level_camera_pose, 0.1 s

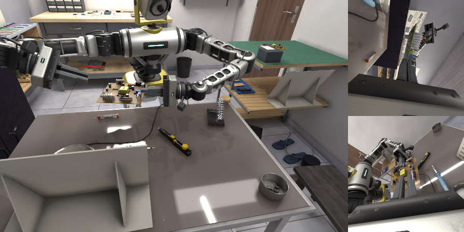R -271 252 562, 86 42 29, 8 45 -89, 8. L -102 342 651, -99 0 -10, 0 -100 0, 1. Base. Camera 1242, 2 57 82, 100 -3 0
R432563391586542529508545411008 L474585413401500490500400500001 B500500500

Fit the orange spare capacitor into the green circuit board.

R434565397592527530522528406000 L474585413401499490501400500000
